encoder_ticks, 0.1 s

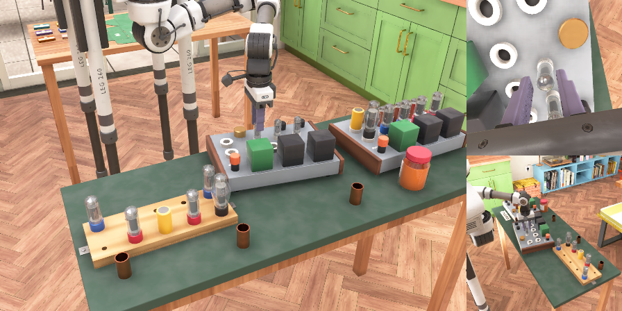R joints -90 103 91 130 81 81 66, 575 151 114, 0 0 -100, -96 27 0, 30. Torso joints 631. Base. Camera 1504 -473 729, -73 42 -54, 51 86 -1
1028,3218,3087,3527,2969,2966,2802,30,631,0,0,2048

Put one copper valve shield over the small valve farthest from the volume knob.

1023,3249,3019,3504,2900,3004,2822,30,631,0,0,2048
